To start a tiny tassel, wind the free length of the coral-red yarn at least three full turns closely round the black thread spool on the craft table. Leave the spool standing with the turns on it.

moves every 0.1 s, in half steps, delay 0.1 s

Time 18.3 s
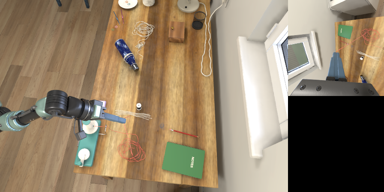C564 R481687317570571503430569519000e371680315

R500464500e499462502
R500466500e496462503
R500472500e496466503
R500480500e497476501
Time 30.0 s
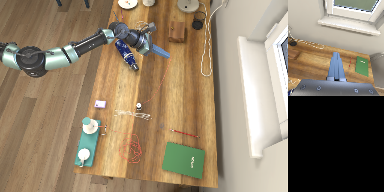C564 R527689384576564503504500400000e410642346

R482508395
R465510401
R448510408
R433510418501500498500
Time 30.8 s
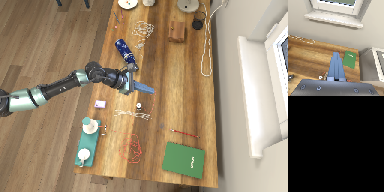C564 R506693348578563503504500400000e387649316

R397514501
R396514519501500498500
R401514540
R410514556501500498500
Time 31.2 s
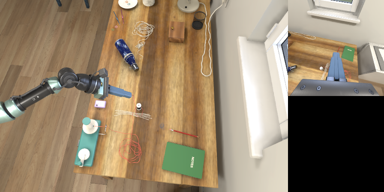C564 R483696347579561503504500400000e367657307

R424514573
R439514587499500497500
R457514597
R474514602501500498500e533550548
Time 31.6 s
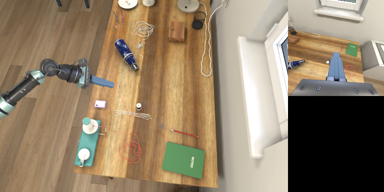C564 R464699365581559503504500400000e360669312

R495514606501500498500e550548559
R509514601e557540563
R511510560
R503504520
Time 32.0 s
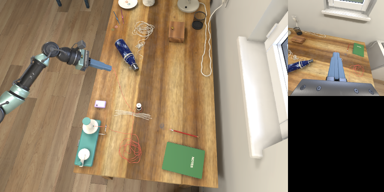C564 R463702387581558504505500400000e370677323

hold
hold
hold
hold
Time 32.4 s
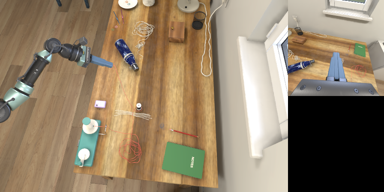C564 R463702387581558504504500400000e370677324

hold
hold
hold
hold
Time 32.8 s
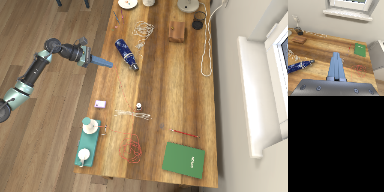C564 R464702387581558504504500400000e370677324

hold
hold
hold
hold
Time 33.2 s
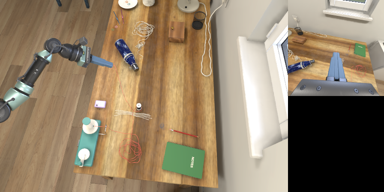C564 R464702387581558504504500400000e370677324

hold
hold
hold
hold
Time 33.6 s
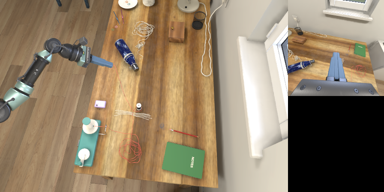C564 R464702387581558504504500400000e370677324

hold
hold
hold
hold
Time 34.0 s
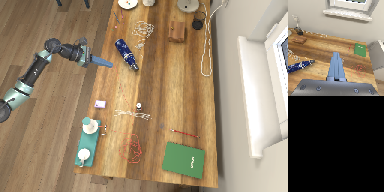C564 R464702387581558504504500400000e370677324

hold
hold
hold
hold
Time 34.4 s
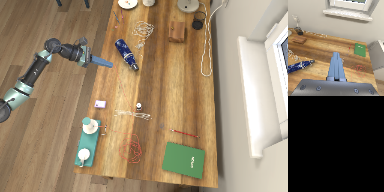C564 R464702387581558504504500400000e370677324

hold
Re511482488
Re524462477
Re529454475
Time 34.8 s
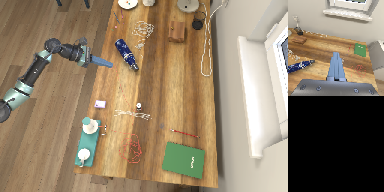C564 R463702387581558504504500400000e372673321

Re529454479
R503500504e531454485
R521504532501500498500e548476517
R549512570499500497500
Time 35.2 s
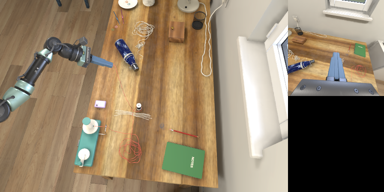C564 R464702388581558504504500400000e381665320

R572514578499500497500
R587514563
R594514540502500496500
R600512518500500496500
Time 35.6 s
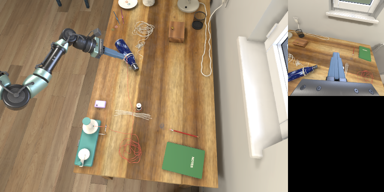C564 R478705402582557503504500400000e392666332

R604512493
R602514471499498497500
R592512448500498496500
R579512429
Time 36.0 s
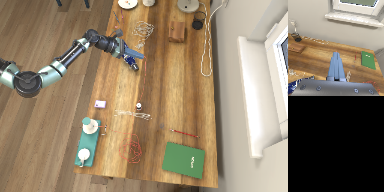C564 R503708401584555503504499400000e401661342

R561512413502500496500
R544514401
R519514394499500497500
R496512393499500497500
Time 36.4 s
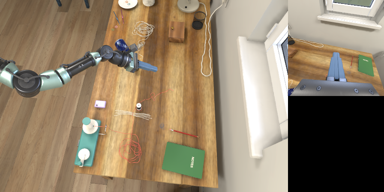C564 R515711384585553504504500400000e401659340

R472514401500500496500
R453514406
R433514423
R418516437499500497500
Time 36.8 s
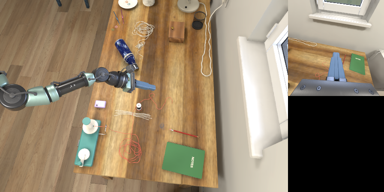C564 R510714362586551504504500400000e390661326

R406516460
R399514481501500498500
R397514506501500498500
R400516530499500497500
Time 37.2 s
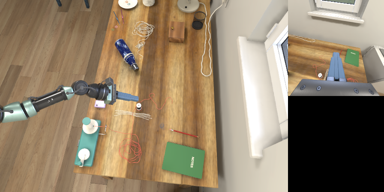C564 R489717352587549504504500400000e370667315

R411516552499500497500e422552517
R423514570501500498500
R442514587501500498500
R463514598499500497500
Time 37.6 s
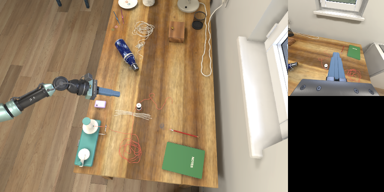C564 R468720364588547504505500400000e351679319

R487516604499500497500
R508516607501500498500
R533514598502500496500
R554514589500500496500
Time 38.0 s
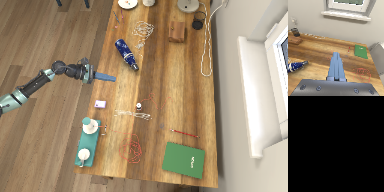C564 R466723387589545504504500400000e357690335

R573516571
R584518555
R597516532499498497500
R603514511500498496500
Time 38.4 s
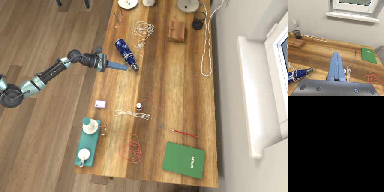C564 R483727402590544504504500400000e372691350

R604510484502500496500
R600510463502500496500
R590510439
R575510420502500496500
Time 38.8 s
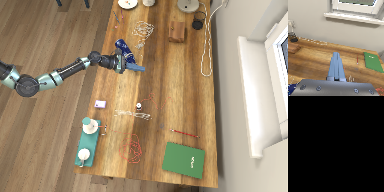C564 R502730399591542504504499400000e385684354

R554510404502500496500
R530512398500500496500
R504512393
R479514396501500498500
